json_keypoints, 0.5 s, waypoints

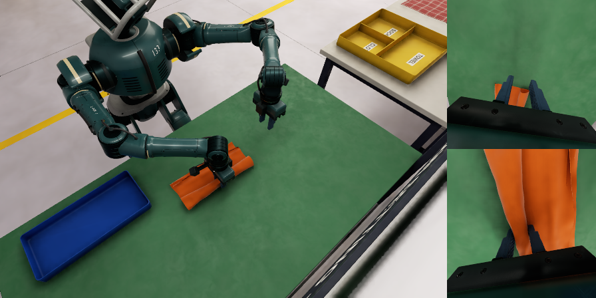R 559 4 880, 0 1 -100, -100 1 0, 28. L 526 242 996, 0 1 -100, 100 -1 0, 34. Base. Camera 944 -257 1755, -46 33 -82, 61 79 -2
{"right": {"points": [559.2, 2.4, 999.5, 582.7, 3.5, 879.4, 534.5, 3.9, 879.7]}, "left": {"points": [525.9, 240.4, 1116.2, 553.1, 241.4, 996.2, 499.2, 242.1, 996.1]}, "base": [0.0, 0.0, 0.000]}

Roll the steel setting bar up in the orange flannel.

{"right": {"points": [559.1, 3.4, 1000.3, 593.6, 3.7, 880.4, 525.4, 4.3, 880.2]}, "left": {"points": [525.1, 240.4, 1116.7, 552.4, 241.4, 996.7, 498.5, 242.1, 996.6]}, "base": [-0.1, 0.0, 0.000]}
